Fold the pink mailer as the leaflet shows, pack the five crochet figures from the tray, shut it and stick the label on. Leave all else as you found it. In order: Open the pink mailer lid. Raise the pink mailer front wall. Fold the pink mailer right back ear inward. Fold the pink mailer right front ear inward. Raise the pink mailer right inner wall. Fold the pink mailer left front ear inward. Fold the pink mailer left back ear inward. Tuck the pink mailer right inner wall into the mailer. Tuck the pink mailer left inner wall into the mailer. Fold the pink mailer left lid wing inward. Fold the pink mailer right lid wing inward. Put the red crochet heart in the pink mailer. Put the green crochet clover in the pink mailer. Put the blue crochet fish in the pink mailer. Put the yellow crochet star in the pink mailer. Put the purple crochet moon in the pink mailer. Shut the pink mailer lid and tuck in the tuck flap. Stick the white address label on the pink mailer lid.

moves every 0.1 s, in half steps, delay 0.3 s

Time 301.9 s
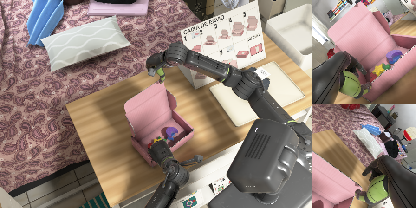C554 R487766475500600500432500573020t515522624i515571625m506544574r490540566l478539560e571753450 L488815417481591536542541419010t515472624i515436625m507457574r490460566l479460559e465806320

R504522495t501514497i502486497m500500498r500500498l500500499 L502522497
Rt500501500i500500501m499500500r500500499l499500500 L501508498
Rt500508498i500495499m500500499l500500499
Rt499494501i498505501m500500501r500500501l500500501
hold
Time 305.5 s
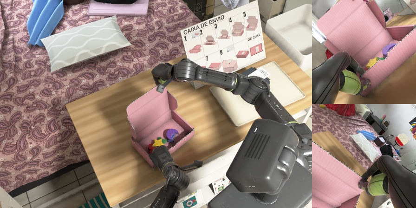C554 R491774470489599512433483572000t515541625i516553626m506544564r490541557l479540552e580763452 L489824416482592536542540418000t516464624i517450625m507456564r490459557l479459552e467808316

R520522477527500524500r500501499e548538494
R520526477527500524500e547538491
R517530478527500524500
R517536478527500524500 Lt501483494
R516540479526500522500
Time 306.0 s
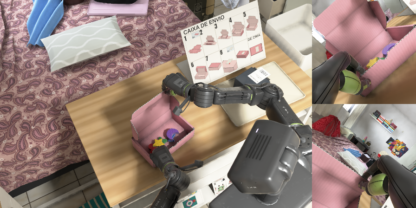C554 R496775463465586537441449563000t515542624i516554626m506545563r490542556l478542551e594773452 L489824416482591536542540419000t516463624i518449625m507455563r490457556l478458551e467808316

R515544481526500522500
R512548484527500524500
R511550486527500524500
R507548490526500522500
R502546494527500521500e522536471
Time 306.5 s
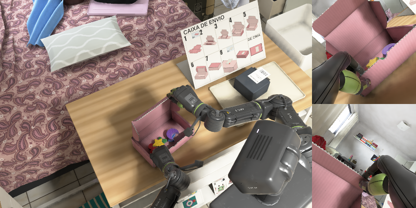C554 R501779458447563556457422547000t515544623i516556627m506545563r490542556l478542551e605785447 L489824416482591536541540418000t516463624i517449625m507455563r490457556l478458551e467808316

R498542499529500522500e511530476
R495540504527500524500t502516493r500501500
R491538508526500522500
R487538513526500522500
R481540518524500521500
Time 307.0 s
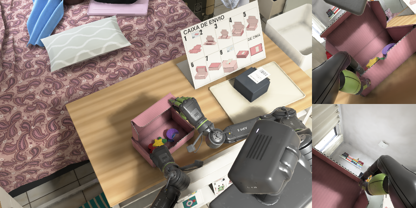C554 R502786456435533569478405524000t515543624i516556627m506545563r490542556l478542551e612796440 L489824416481592536542540418000t516463624i517449625m507455563r490457556l478458551e467808316

R476542524518500516500
R471540531510498507500
R474536530503500500500
R484526518
hold
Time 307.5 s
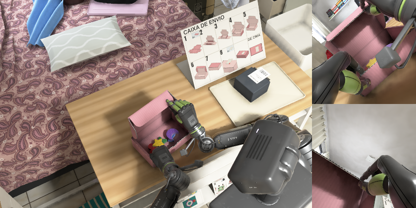C554 R498792461432503573499400503000t515543624i515559627m506545563r490543556l478542551e606802435 L489824416481591536542540418000t516463624i517449625m507455563r490457556l478458551e467808316

Rt502515494i505473490
hold
R504510495493498492500
R514498485485498486500
R521486476480498480500e545486510
R524478473477496474500e546480513 Lt500484494
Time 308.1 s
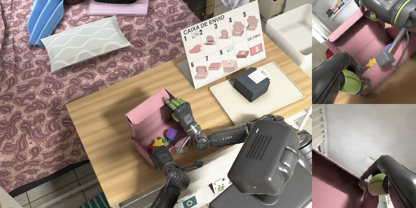C554 R495794465432501573500400501000t515544624i515561628m506545563r490543556l478542551e602802435 L489824416481592536541540418000t517463624i517449625m507455563r490457556l478458551e467808316

R521474476474498475500e537480514
R517472481472500474500
R511476486478500476500
R505486491488498486500
hold
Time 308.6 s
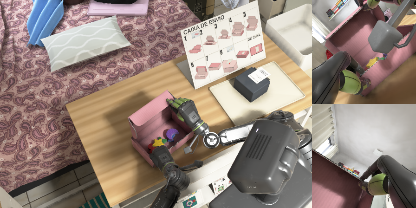C554 R500789459432523569484403517000t515543624i515559627m506545563r490543556l478542551e611799438 L489824416481592536542540418000t516463624i517449625m507455563r490457556l478458551e467808316

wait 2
Rt500510496i502485495
R501502498t500502499i500497499
Rt500498500i500502500
Rt500496500i500503500
Rt500492500i499506499m500500502r500499501l500499501
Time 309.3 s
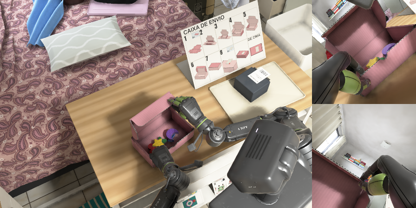C554 R502786457434537566474407526000t515543624i516558627m506545563r490543556l478542551e613796440 L489824416481592536542540418000t516463624i517449625m507455563r490457556l478458551e467808316

Rt500480500i499517497r500500503
Rt500480500i500519496m500499507r500499504l501498505
Ri500515497m500499504r500499503l501499504
Rt500493500i500503500m500499508r500497504 Lt499483494
Ri500496502r500498504l501498503
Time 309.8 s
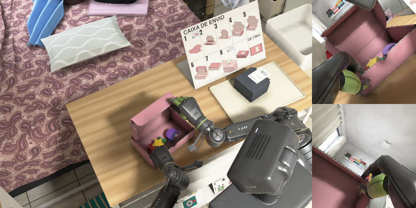C554 R502787457434537566474407526007t515534624i515567626m506545564r490542557l478541551e613796439 L489824416482592536542540418000t516463624i517449625m507455563r490457556l478458551e467808316

R507492490495500496500m500500505l501499503
R526482470485502486500r500500502
R537474455479502479500i500497500r500500502
R532472459474500475500r500500502l500500501e495476516
R518470471474502475500i500499500l500500501e476472524
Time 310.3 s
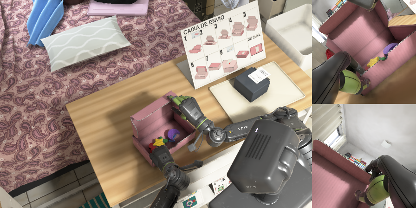C554 R502786456435539565473408528027t515519624i515577625m506543573r490540563l479538557e613796440 L489824416482591536541540418000t516462624i517449625m507455563r490457556l478458551e467808316

R505470484474502475500l500500501e460470525
R497470490474502475500e449470524
R494468495473504476500e442468523
R491468495473504476500
R488470499474504475500
